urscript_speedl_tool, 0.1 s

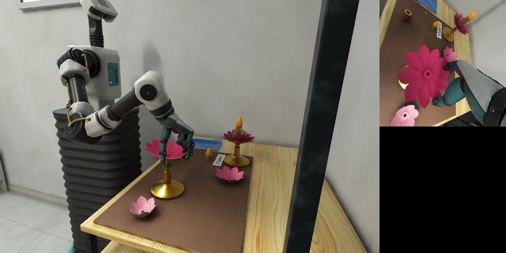R -40 257 601, -1 97 -24, 74 17 65, 72, tips 15 1 125, 24 91 125, 6 86 125, -10 43 56, -22 42 51. Base. Camera 407, 0 26 97, 100 -1 0

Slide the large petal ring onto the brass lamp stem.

speedl(in_tool([0.000, 0.000, 0.000, 0.00, 0.00, 0.00]), a=5)
rq_move(104)
set_thumb([0.000, 0.000, 0.000])
set_index([0.000, 0.000, 0.000])
set_middle([0.000, 0.000, 0.000])
set_ring([0.000, 0.000, 0.000])
set_little([0.000, 0.000, 0.000])
set_base([0.000, 0.000, 0.00])
